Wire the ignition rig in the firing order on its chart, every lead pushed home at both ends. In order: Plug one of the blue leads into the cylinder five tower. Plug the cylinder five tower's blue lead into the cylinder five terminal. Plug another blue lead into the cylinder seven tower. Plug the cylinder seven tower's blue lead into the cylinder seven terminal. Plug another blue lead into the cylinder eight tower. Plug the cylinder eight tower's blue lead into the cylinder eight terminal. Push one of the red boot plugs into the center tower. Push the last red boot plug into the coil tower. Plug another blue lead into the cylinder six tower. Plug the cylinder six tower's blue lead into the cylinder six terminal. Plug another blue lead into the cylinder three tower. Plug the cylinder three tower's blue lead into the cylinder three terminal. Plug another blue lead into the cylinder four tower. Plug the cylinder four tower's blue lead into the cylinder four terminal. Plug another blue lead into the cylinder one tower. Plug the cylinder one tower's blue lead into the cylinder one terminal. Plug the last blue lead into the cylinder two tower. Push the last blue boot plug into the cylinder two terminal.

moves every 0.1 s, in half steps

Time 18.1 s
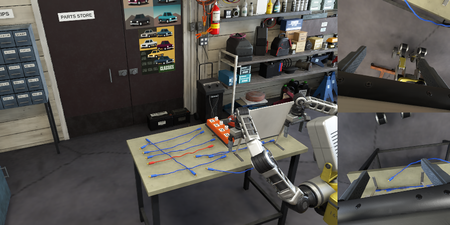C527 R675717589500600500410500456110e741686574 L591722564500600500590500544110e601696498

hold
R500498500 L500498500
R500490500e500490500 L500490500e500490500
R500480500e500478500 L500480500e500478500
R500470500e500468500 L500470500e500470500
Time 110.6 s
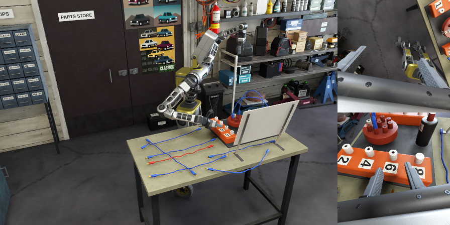C527 R586759694573549546561483423046e481728704 L655663851500600500458500409110e607642892

R465510485515520515500e476484518
R472506486511516512500e481488515
R476504490509512509500e484490513
R483504493506510506500
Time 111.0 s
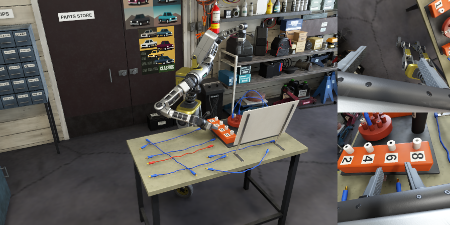C527 R578761691575552541550498413046e477726707 L655663851500600500458500409110e607642892

R490504494503506505500
hold
R500500500
hold
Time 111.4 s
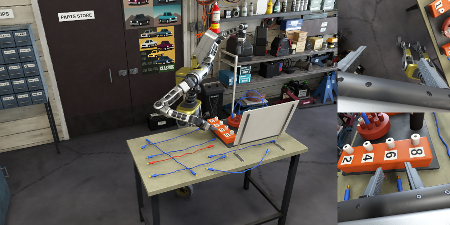C527 R577761690575553540547500412046e476725708 L655663851500600500458500409110e607641893

hold
R500516500e504518507
R500536500e509534516
R500548500502500499500
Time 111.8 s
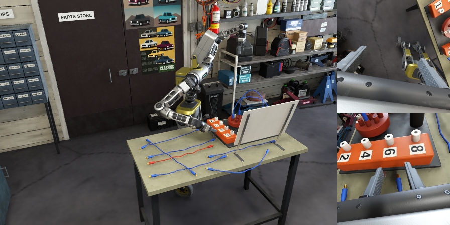C527 R577766690575553540547500412046e477729709 L655663851500600500458500409110e607642892

R498552501
R500550500
R500542500
R500524500
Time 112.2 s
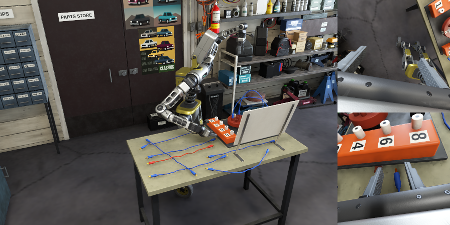C527 R577776690575553540547501412046e479733711 L655663851500600500458500409110e607641893

hold
hold
hold
R500518500501502497479
R500538500500502496500
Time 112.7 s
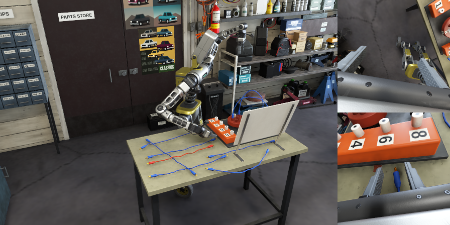C527 R577778690575552540547500412033e479734711 L655663851500600500458500409110e607641893

R500542500
R500536500
R500528500502500499500
R498520501
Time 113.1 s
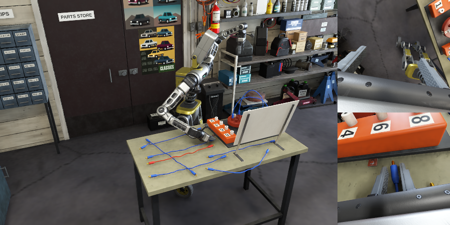C527 R577786690576551540546500411025e482738713 L655663851500600500458500409110e607641893

R498512501
R500504500
hold
R500500500500500500475
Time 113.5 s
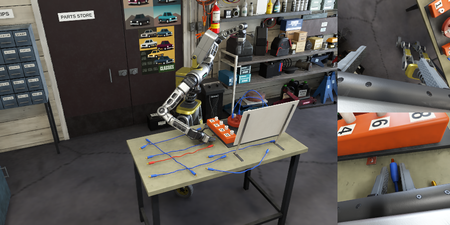C527 R577787690576551540546500411025e482739713 L655663851500600500458500409110e607641893

R500500500
hold
hold
R500496500497500499500
R502476504495496496500
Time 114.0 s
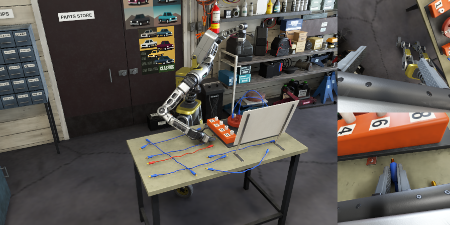C527 R577787690577551540546499411014e482739713 L655663851500600500458500409110e607641893

R501456506491492491500
R501452506484486484500
R501458506480480479500
R502462508479480478500
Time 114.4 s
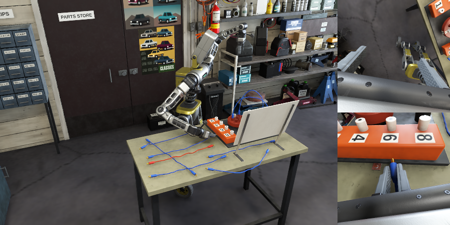C527 R577778691578547542554484417014e480738714 L655663851500600500458500409110e607641893

R502466508479482478500
R501480506485488485500
R500492500
hold
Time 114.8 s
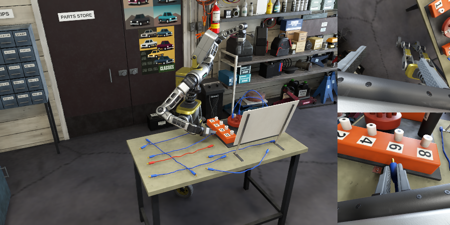C527 R577773692579543544559470425014e480739716 L655663851500600500458500409110e607641893

hold
R504484507490492494500
R508466514480482488500
R510458515473478485500
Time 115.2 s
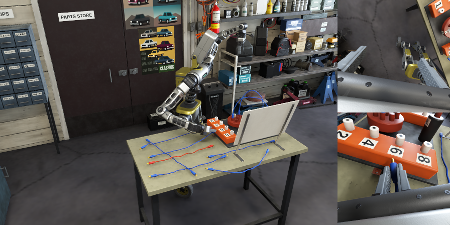C527 R578769694578543546562462431014e480738715 L655663851500600500458500409110e607641893

R510460515473478485500
R512464518473478485500
R515466519473478483500
R516468521473480483500
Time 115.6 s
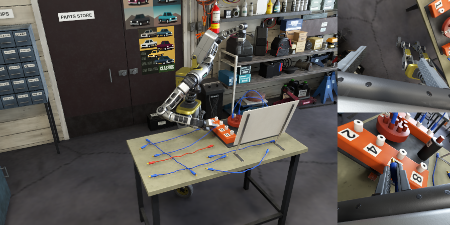C527 R581761697575544549566442452014e481738713 L655663851500600500458500409110e607641893

R517468523473480483500
R518470524473480485500
R520472523472480486500
R520474523472480486500
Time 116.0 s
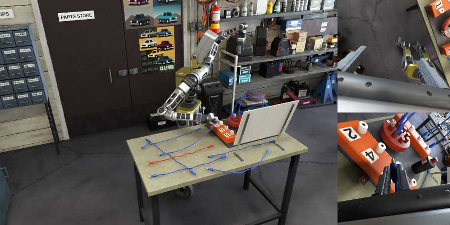C527 R585755702573546551564427476014e483738711 L655663851500600500458500409110e607641893

R521476525471480484500
R522476527473480483500e510494481
R523478526472480486500e512492475
R522478524472480486500
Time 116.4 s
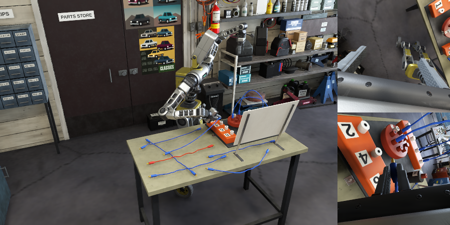C527 R589750708570549551557418502015e486737707 L655663851500600500458500409110e607642892

R524480523472480486500
R525482525470480487500
R527484524471480489500
R529484523471480489500
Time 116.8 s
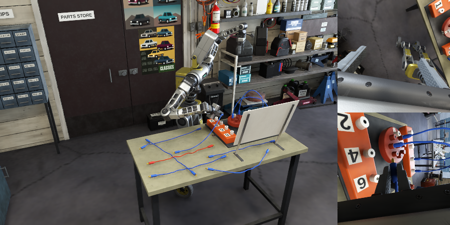C527 R595746713567554550546416528015e490736701 L655663851500600500458500409110e607642892

R529486523470480487500
R530488522471480489500
R532490521471480489500
R533494518469480490500
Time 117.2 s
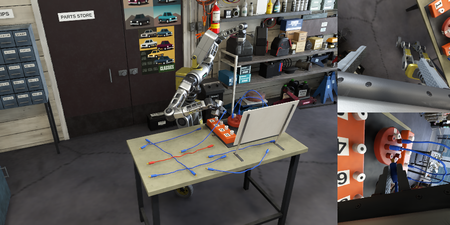C527 R602743718565560548533422553015e497731692 L655663851500600500458500409110e607642892

R533494518470480491500
R533496518470480491500
R534498516470478491500
R535500515470478491500
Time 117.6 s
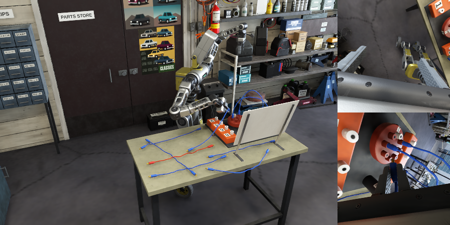C527 R608742722562565544520433571015e507725684 L655663851500600500458500409110e607642892

R535502513469478494500
R535502513469478494500
R536502512470478496500
R536504512470478496500
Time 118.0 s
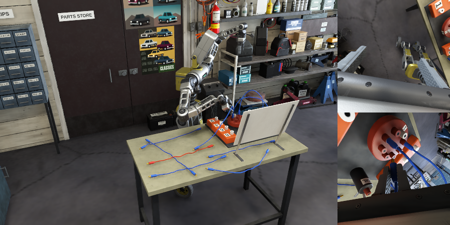C527 R617743725558573537502453588015e521728682 L655663851500600500458500409110e607642892

R535504513470478496500
R535504513469478497500
R535502513470478498500
R535504513470478498500
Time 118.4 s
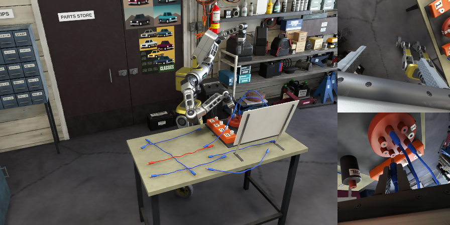C527 R623744727554578530488472595015e536731683 L655663851500600500458500409110e607642892

R534504511470478500500
R535504513470478500500
R538506516471478502500
R554516523480484502500
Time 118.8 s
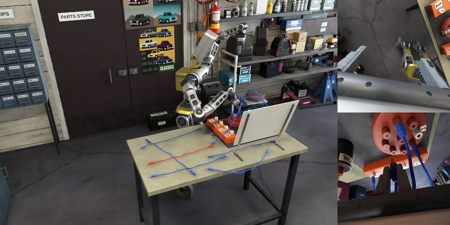C527 R632745730549585520469495595015e551731685 L655663851500600500458500409110e607642892

R564526529491492500500
R549538523
R525546512
R507542505
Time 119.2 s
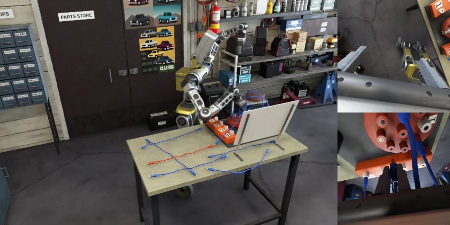C527 R642753735548586518466499594015e559734691 L655663851500600500458500409110e607642892

R498534501500500500500
R497518499
hold
hold
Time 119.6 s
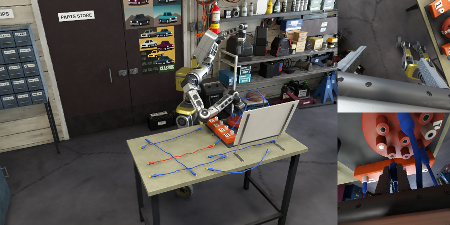C527 R642757735548586518466499594015e558736691 L655663851500600500458500409110e607642892

hold
hold
R502504499497500499500
R502508499
R501512502
